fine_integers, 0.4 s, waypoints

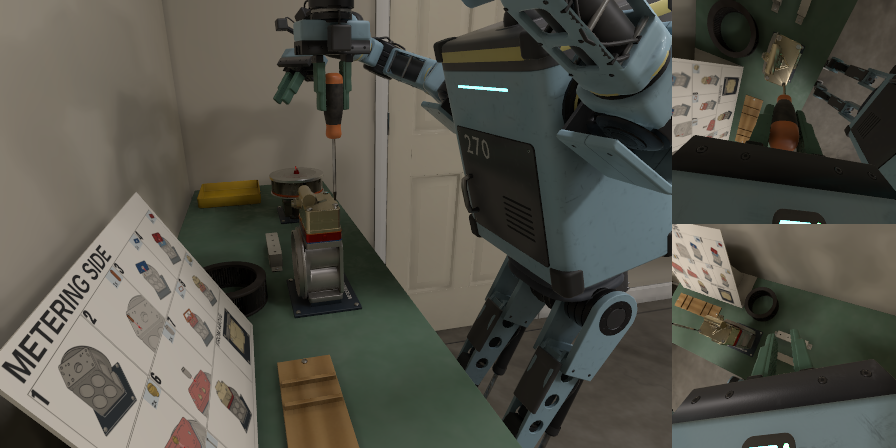R 466 -282 1213, 54 35 -76, 54 -84 0, 20. L 412 22 1220, 1 -1 -100, -99 -14 -1, 29. Base. Camera 556 735 1276, -19 -92 -35, -98 21 -3
46601,-28174,121255,-26704,-7802,-9749,1953,41171,2179,122046,23707,-20568,204,2888,0,0,0

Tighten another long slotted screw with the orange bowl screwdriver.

46620,-28171,121255,-26708,-7802,-9741,1953,41184,2078,122077,30143,-8469,142,1111,13,8,-1
